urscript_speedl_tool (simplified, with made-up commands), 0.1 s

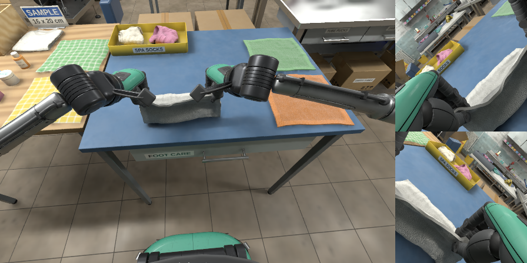R 42 367 382, -7 97 21, -33 -22 92, 0, tips 15 39 125, 22 51 126, 3 48 124, -12 42 119, -28 49 109. L -149 365 363, 5 97 23, -17 24 -96, 0, tips 15 -37 125, 21 -50 125, 4 -48 126, -12 -47 122, -27 -84 110. Base. Head -5 47. Camera 1268, 0 82 57, 100 0 0

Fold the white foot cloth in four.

right: speedl(in_tool([-0.014, 0.058, 0.014, 0.50, 0.03, -0.04]), a=5)
right: rq_move(254)
right: set_thumb([0.000, 0.000, 0.000])
right: set_index([0.000, 0.000, 0.000])
right: set_middle([0.000, 0.000, 0.000])
right: set_ring([0.000, 0.000, 0.000])
right: set_little([0.000, 0.000, 0.000])
left: speedl(in_tool([-0.015, -0.058, 0.014, -0.49, 0.01, -0.01]), a=5)
left: rq_move(255)
left: set_thumb([0.000, 0.000, 0.000])
left: set_index([0.000, 0.000, 0.000])
left: set_middle([0.000, 0.000, 0.000])
left: set_ring([0.000, 0.000, 0.000])
left: set_little([0.000, 0.000, 0.000])
set_base([0.000, 0.000, 0.00])
set_head([0.00, 0.00])
